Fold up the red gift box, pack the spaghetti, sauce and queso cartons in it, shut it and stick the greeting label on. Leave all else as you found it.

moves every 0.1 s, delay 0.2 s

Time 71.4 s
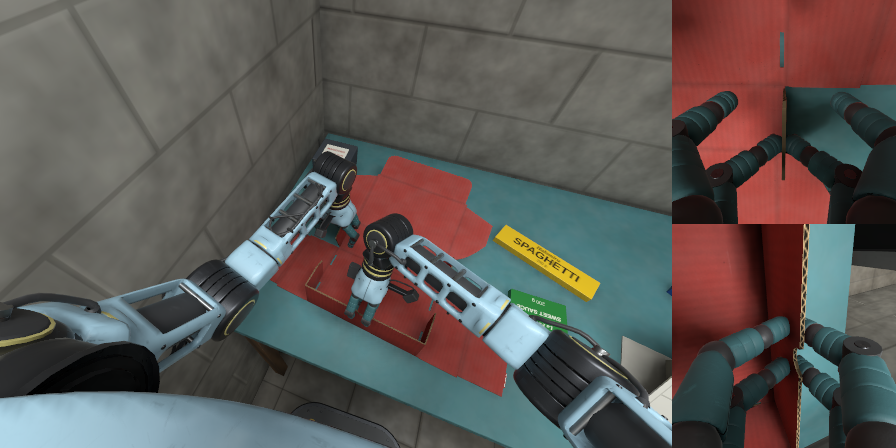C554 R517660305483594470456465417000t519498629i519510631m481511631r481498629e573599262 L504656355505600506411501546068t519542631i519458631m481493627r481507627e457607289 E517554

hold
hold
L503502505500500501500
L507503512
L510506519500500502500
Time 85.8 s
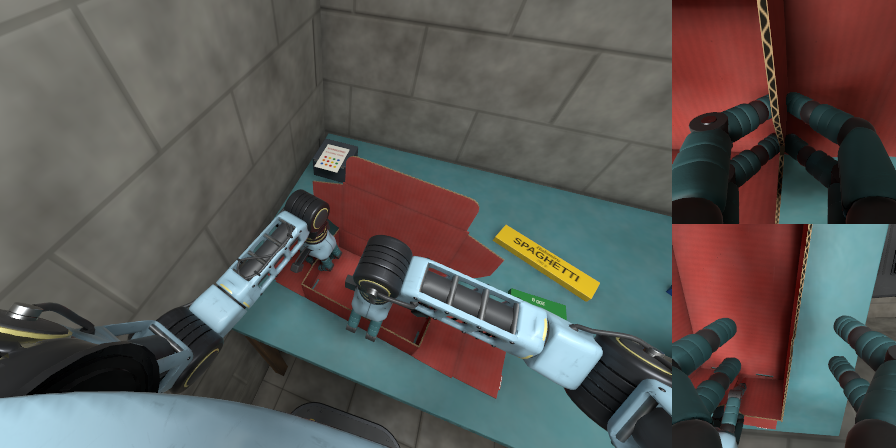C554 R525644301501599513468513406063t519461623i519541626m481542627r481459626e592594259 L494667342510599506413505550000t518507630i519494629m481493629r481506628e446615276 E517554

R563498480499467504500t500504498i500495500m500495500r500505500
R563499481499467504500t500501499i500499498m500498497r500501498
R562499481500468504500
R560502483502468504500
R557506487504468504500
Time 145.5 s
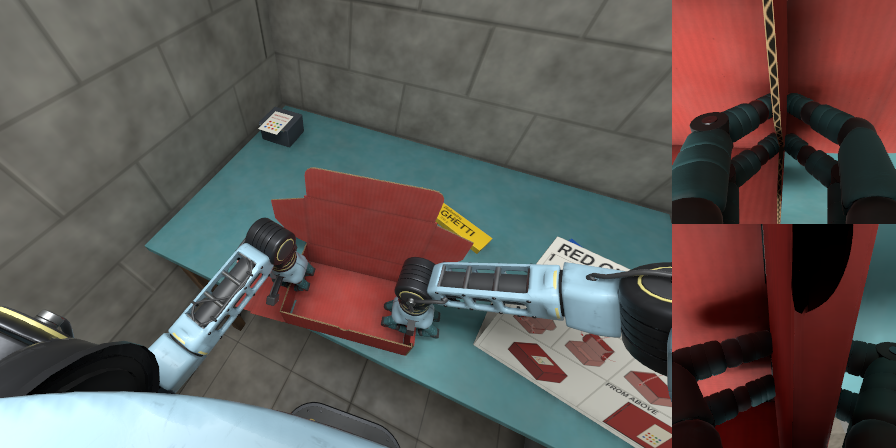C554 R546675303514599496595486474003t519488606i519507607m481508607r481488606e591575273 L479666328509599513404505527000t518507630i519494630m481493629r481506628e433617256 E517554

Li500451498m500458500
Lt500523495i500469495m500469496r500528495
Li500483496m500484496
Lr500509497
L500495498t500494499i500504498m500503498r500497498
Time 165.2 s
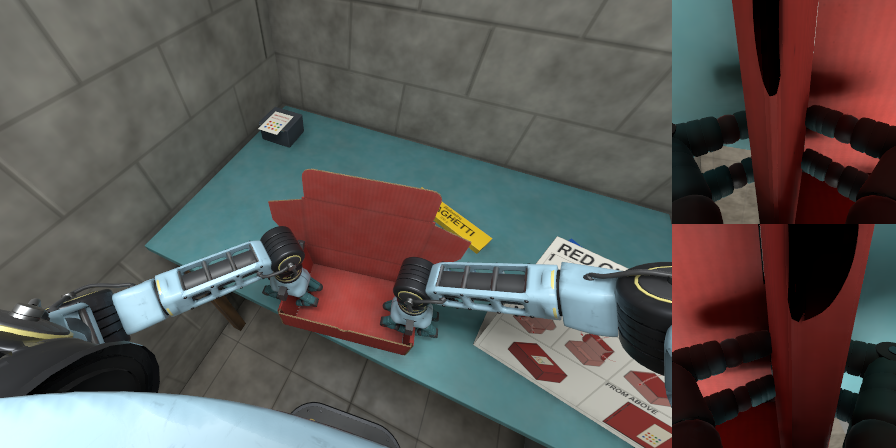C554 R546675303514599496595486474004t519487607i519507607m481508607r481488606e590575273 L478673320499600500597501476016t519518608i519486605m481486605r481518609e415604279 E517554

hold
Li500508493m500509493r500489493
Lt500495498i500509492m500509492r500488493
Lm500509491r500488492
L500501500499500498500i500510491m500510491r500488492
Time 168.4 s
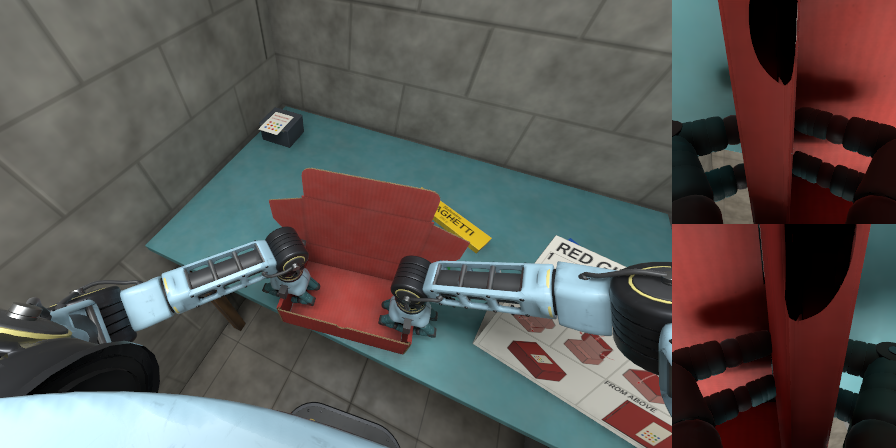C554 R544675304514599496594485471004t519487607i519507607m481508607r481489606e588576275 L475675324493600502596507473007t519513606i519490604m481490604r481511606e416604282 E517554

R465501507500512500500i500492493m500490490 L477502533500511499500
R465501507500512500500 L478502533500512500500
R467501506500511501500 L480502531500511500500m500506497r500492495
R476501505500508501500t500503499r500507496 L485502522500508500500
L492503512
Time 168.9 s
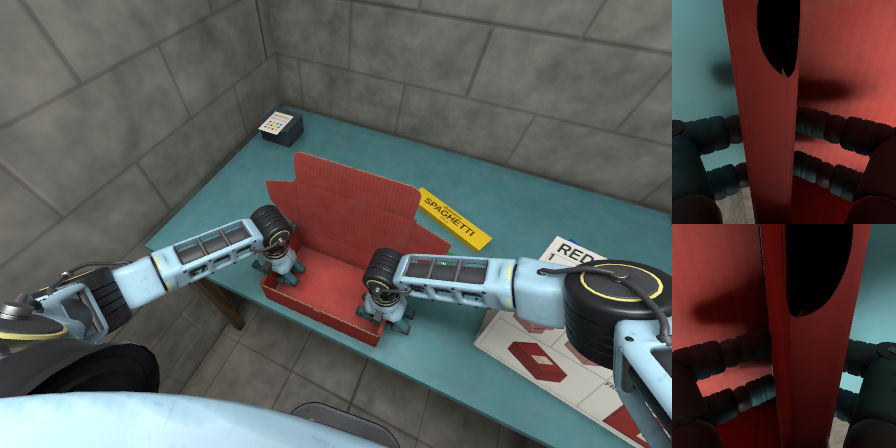C554 R531675307513599493588485456004t519487607i519508607m481508607r481488607e578579276 L466674337494600503590507458005t519511606i519491605m481490605r481511606e415600286 E517554

hold
Li500506497
hold
hold
R499506499t500501499i500496497m500495496r500504498 L500507499t500498499i500503498m500503498r500496497
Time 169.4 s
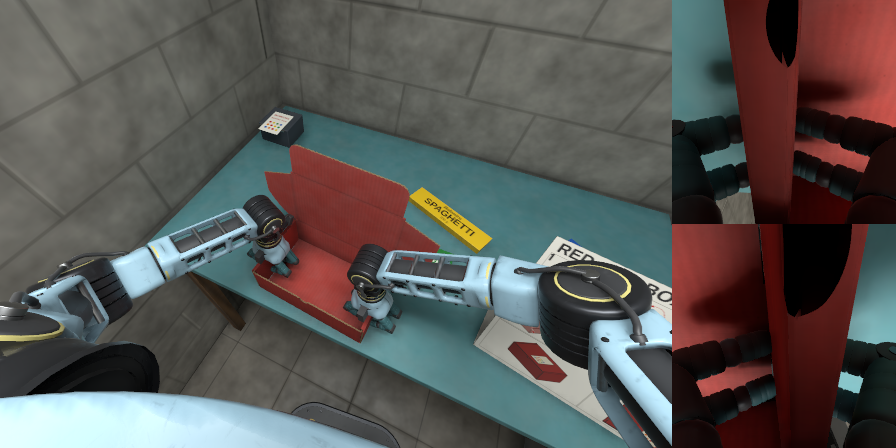C554 R525675308512599492585486450004t519487607i519508607m481508607r481488607e573581277 L463674343494600504587507452004t519511606i519491605m481491605r481511607e415598288 E517554

R500509499500500500500t500499500i500499500m500499500r500499500 L500511499t500499500i500499500m500499500r500499500
R500510499t500498500i500502500m500502500r500498500 Lt500502500i500498500m500498500r500502500
Rt500496501i500504500m500504500r500496501 L499511499t500504500i500496500m500496500r500504500
Rt500490501i500514500m500514500r500489501 L499511500t500511501i500489502m500489502r500512501e504506497
Rt500490502i500518501m500517501r500488502 Lt500512502i500486503m500486503r500513502
Ri500513502m500512502r500492502 Lt500508502i500489503m500490503r500509502
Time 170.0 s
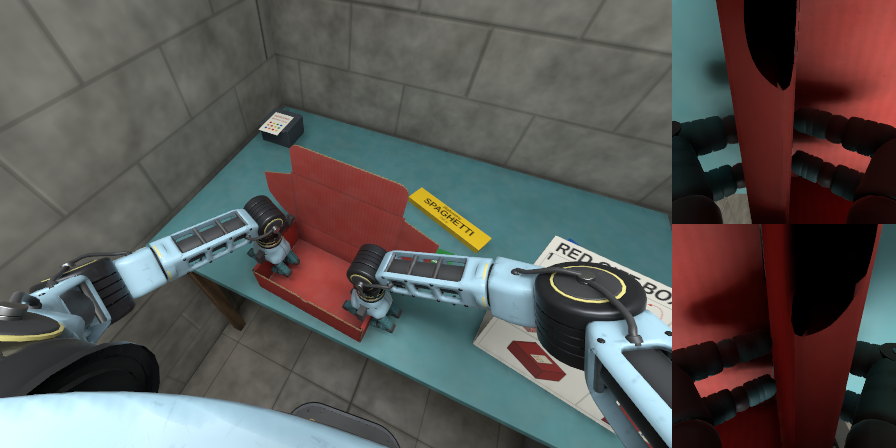C554 R525676309512599493585486450011t519484607i519511607m481512608r481485607e572581278 L463675344494600504587507452011t519514606i519487605m481487605r481514607e416599290 E517554

Ri500506501m500505501 Lt500504502i500494503m500495503
Ri500501501 Li500498502m500498502
Lr500501501
Rr500499500
hold
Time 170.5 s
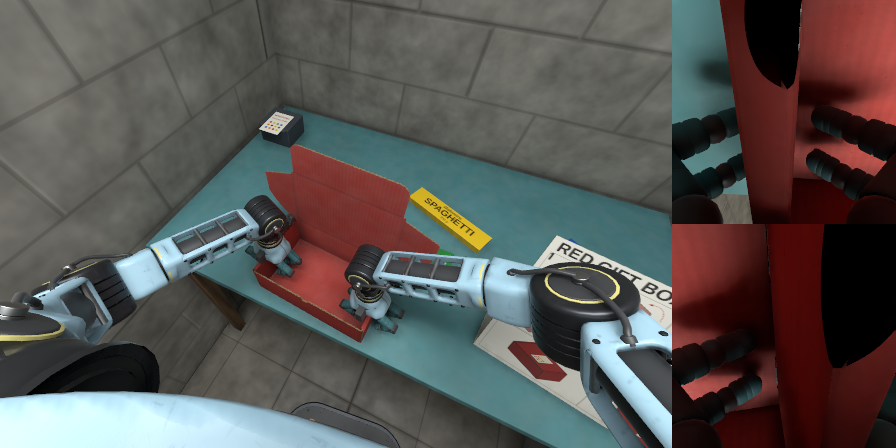C554 R525676309513599492585484450033t519475609i519525609m481525609r481476609e571582277 L463675344494600504587508452033t519525609i519475609m481475609r481524609e416599289 E517554

hold
R502483500501500503500 L499490499498500499500
R502460500502500504500 L499471499
R501440501504499507500 L500452499498500497500
R500431498505500509500 L501440497498500497500
R502432494505505508500 L502438494498497496500
R505436492505511507500 L502440494498492496500e490487504
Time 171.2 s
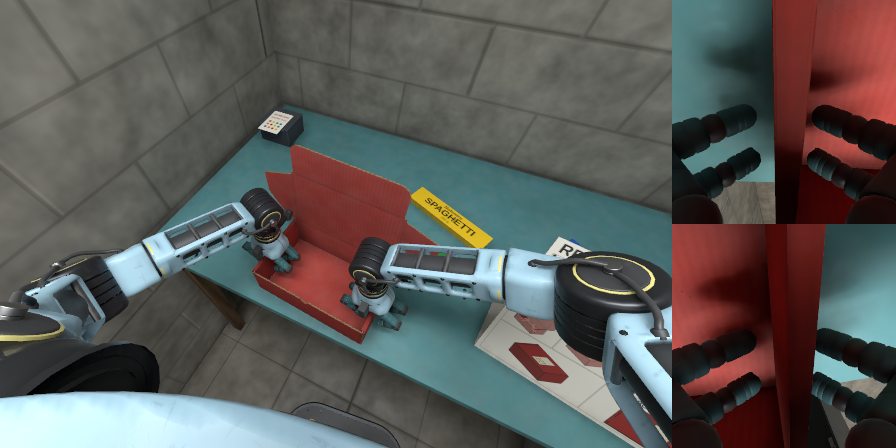C554 R525666307510599494586488450034t519475609i519525609m481525609r481475609e578575276 L463668343495600503587506452034t519525609i519475609m481475609r481525609e413596287 E517554

R507447490503518505500 L503448494498486497500
R508458489502521503500 L503457493498482498500
R509467488500524502500 L502466492498480499500
R509473487499524501500 L502471491499479500500
R509475486499525500500 L502475491499479500500
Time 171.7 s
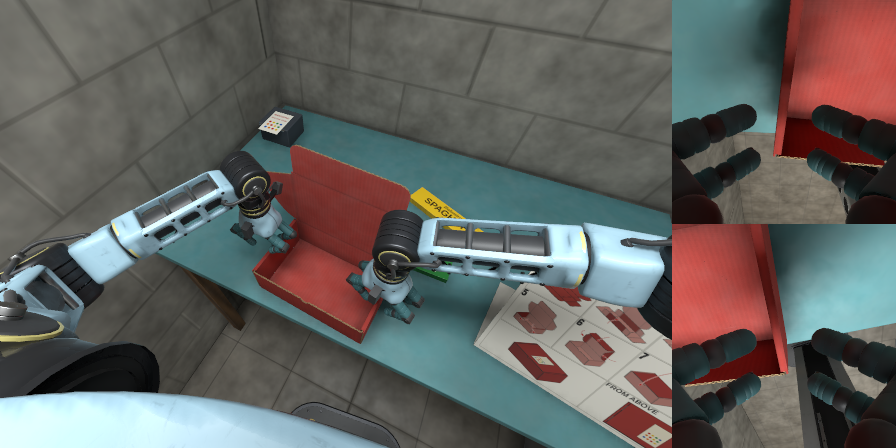C554 R526642305501600501577500436034t519475609i519525609m481525609r481475609e593563275 L463645341499600501593501463034t519525609i519475609m481475609r481525609e407591289 E517554

R509476486499524500500e513487494 L502477491499479500500
R510476486500524500500 L502479491500479500500
R512476487500524500500 L503479491500479500500e497492505
R514475487499524500500 L504478491500479500500e496488508
R515473488499524500500 L505477491500479500500e496485510
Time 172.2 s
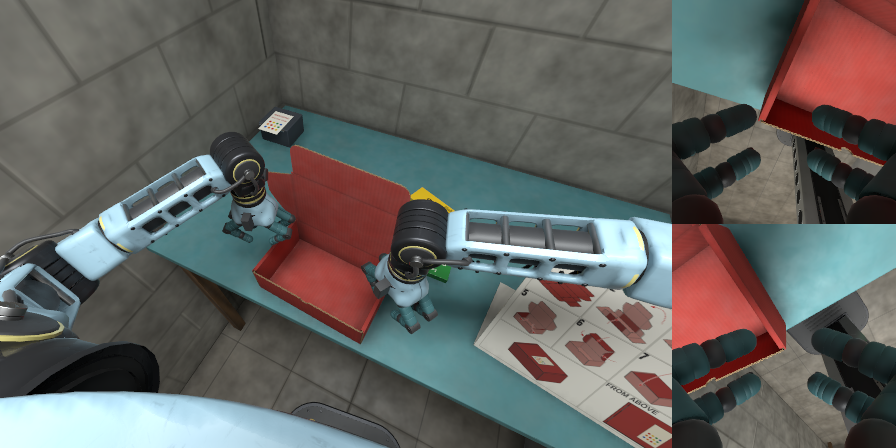C554 R530630300500600501547501412034t519475609i519525609m481525609r481475609e601558271 L464633338500600500600500496034t519525609i519475609m481475609r481525609e406589289 E517554

R519471488499524500500 L506476490499478500500e498486510
R522469489499524500500 L508474490499478500500e499485511
R526467489499524500500 L511471490499479500500e501484514
R528466490499524499500 L515469489500479500500e504482517
R530465491500524499500 L519466488500479500500e508481520
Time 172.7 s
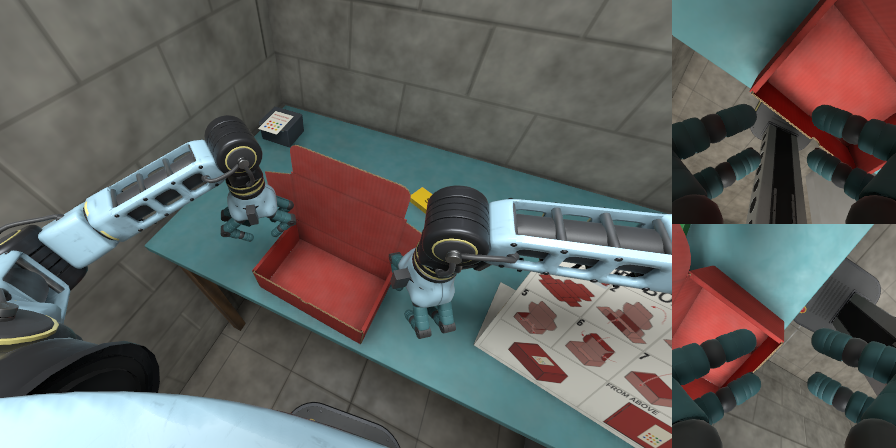C554 R537619296500600501517501402034t519475609i519525609m481525609r481475609e607553267 L466624334500600500597500524034t519525609i519475609m481475609r481525609e404584292 E517554

R531464491500524499500 L522463488500479500500e511481522
R532464492500524500500 L523461487499479500500e514480523
R534465493499524500500 L524460487499479500500e516479524
R540468499499524500500 L524460487499479500500e518477524
R548473506499522500500 L524460488500479500500e518476523
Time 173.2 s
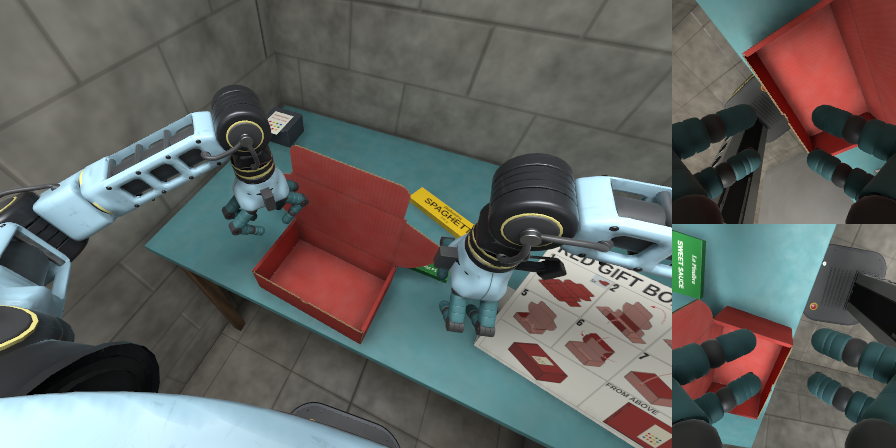C554 R548605292500600501482501402034t519475609i519525609m481525609r481475609e616547256 L473610330500600500585500552034t519525609i519475609m481475609r481525609e407576300 E517554

R555482516499518500500 L526460487500479500500e521474523
R559491524500514500500 L530460488500479500500e526470524
R561498529500511499500 L538463489499481500500e532466525
R562501531500510499500 L546467491499484499500e537463524
R562502532500509499500 L552474493499488499500e543459522
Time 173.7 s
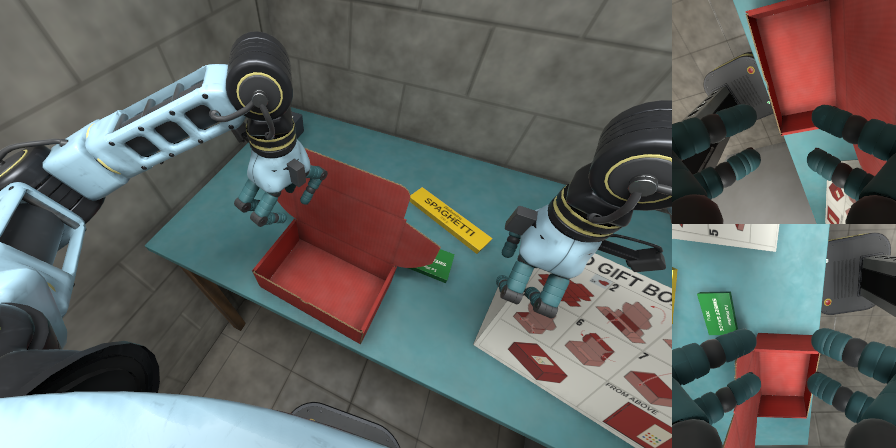C554 R568595296499600500454500411034t519475609i519525609m481525609r481475609e624544243 L484593325499600501565500576034t519525609i519475609m481475609r481525609e415566310 E517554

R562502531500509499500e501504498 L555479494500491499500e545457518
R562502531501509499500e499503503 L557482495500493499500e547455513
R558501529501509499500 L555484496500494499500e547457508
R542501521 L539489497e533468503
R522500511501503498500 L520494498
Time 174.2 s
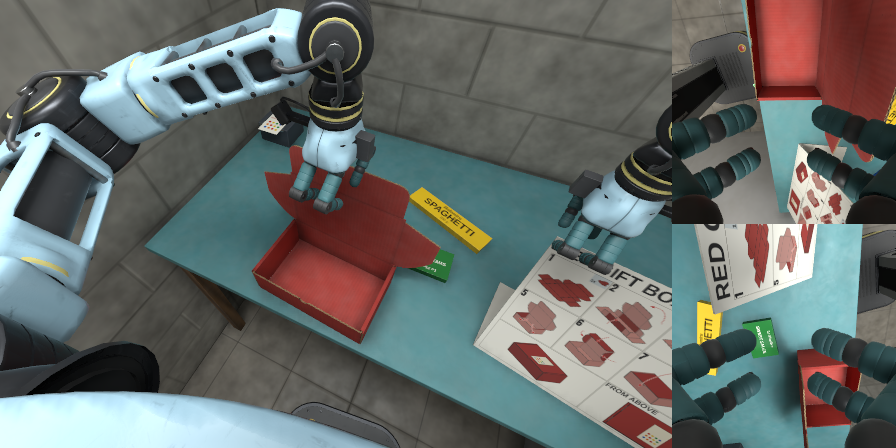C554 R593595309499600499442499418034t519475609i519525609m481525609r481475609e625545239 L505582323499600499551501586034t519525609i519475609m481475609r481525609e432549318 E517554

hold
hold
L498500499501500499500
hold
hold
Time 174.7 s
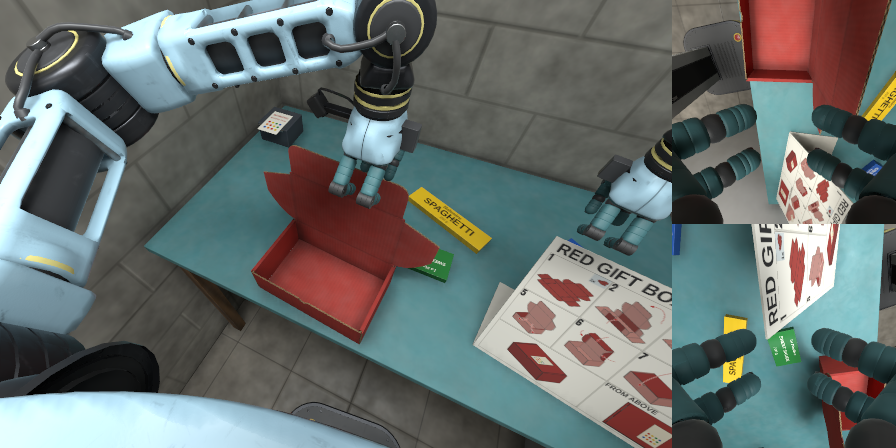C554 R604596315500600500438500422034t519475609i519525609m481525609r481475609e624545241 L515579322499600499548501588034t519525609i519475609m481475609r481525609e440540319 E517554

hold
Lt500502503i500498503m500498503r500502503
Lt500510512i500490512m500489512r500510512
Lt500523519i500475520m500475520r500525520
Lt500531518i500466518m500466518r500534518
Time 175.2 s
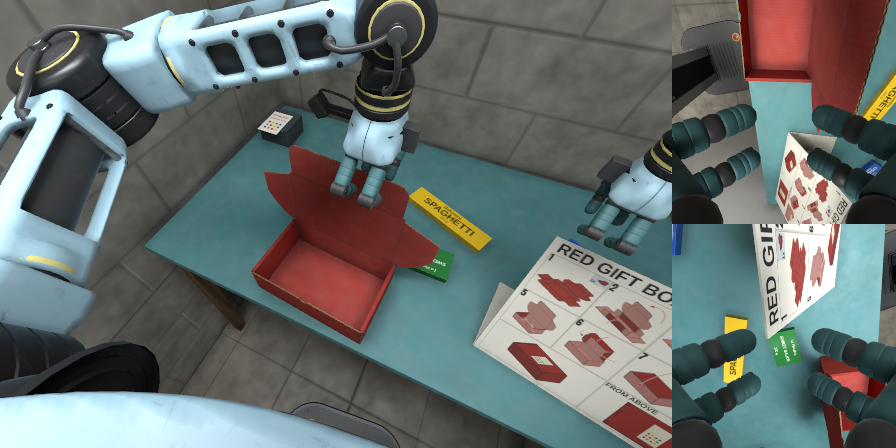C554 R604596315500600500438500421034t519475609i519525609m481525609r481475609e624545241 L515580322500600500548500588035t519526610i519475610m481475610r481525610e440540319 E517554

Lt500529509i500470510m500471510r500530510
Li500484503m500484503r500516503
Lt500508500i500491500m500491500r500509500
hold
hold
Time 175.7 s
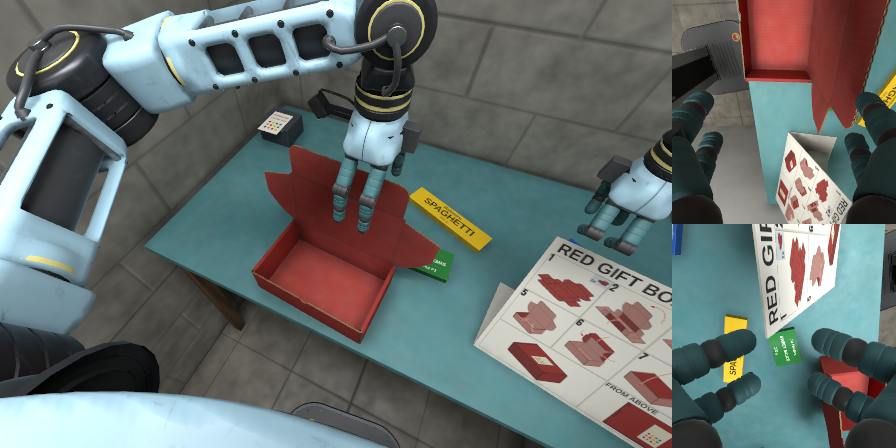C554 R604596315500600500438500421034t519475609i519525609m481525609r481475609e624545241 L515580322500600500548500588109t519564631i519438631m481438631r481562631e440540319 E517554

Rt500498503i500502503m500502503r500498503
Rt500489513i500510513m500511513r500490513
Rt500476519i500525520m500525520r500475520
Rt500469518i500534518m500534518r500466518
Rt500471509i500529510m500529510r500470510
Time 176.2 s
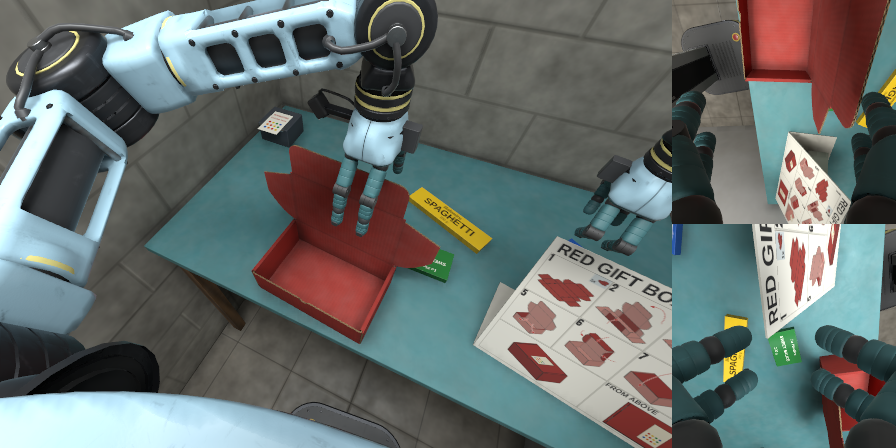C554 R604596315500600500438500421047t519468618i519531617m481531617r481469617e624545241 L515580322500600500548500588112t519566631i519434631m481434631r481566631e440540319 E517554

Ri500516504m500516504r500484504
Ri500509500m500509500r500491500
hold
hold
E491500
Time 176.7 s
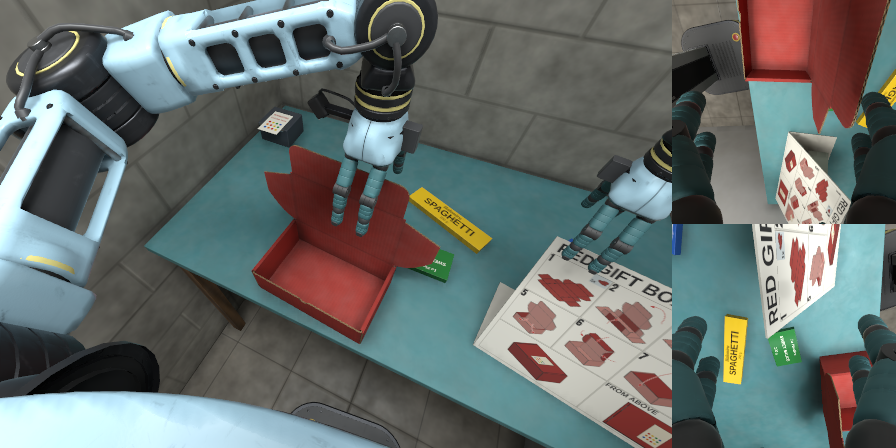C554 R604596315500600500438500421112t519434631i519565632m481565631r481435631e624545241 L515580322500600500548500588112t519566631i519434631m481434631r481566631e440540319 E517554

E468500
E435501
E406501
E393501
E402501
E430501
